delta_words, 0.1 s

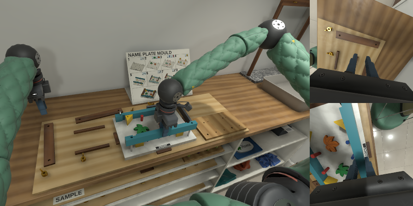R 85 541 515, 0 100 0, 38 0 -93, 21. L -393 467 524, 0 100 0, -46 0 89, 25. Camera 647, 6 60 80, 100 -9 0

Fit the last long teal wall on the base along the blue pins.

R down 4 away 1 tipaway 0 close 21 L right 0
